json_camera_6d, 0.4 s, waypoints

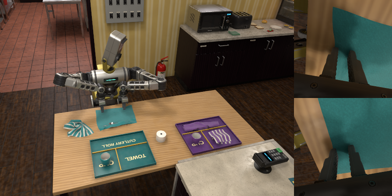R -358 96 1836, -4 81 58, 30 57 -77, 21. L -188 75 1877, -4 81 58, 29 57 -77, 19. Base. Camera 1178, 4 -81 -58
{"right": {"position": [-0.358, 0.096, 1.836], "rotation": [0.954, -0.143, 0.265, 0.298, 0.565, -0.769], "gripper": 0.021}, "left": {"position": [-0.188, 0.075, 1.877], "rotation": [0.955, -0.138, 0.263, 0.294, 0.568, -0.769], "gripper": 0.019}, "base": [0.000, 0.000, 0.000]}

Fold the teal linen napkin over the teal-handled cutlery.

{"right": {"position": [-0.356, 0.101, 1.833], "rotation": [0.954, -0.138, 0.267, 0.297, 0.567, -0.768], "gripper": 0.012}, "left": {"position": [-0.187, 0.079, 1.875], "rotation": [0.955, -0.145, 0.260, 0.295, 0.573, -0.764], "gripper": 0.012}, "base": [0.000, 0.000, 0.000]}
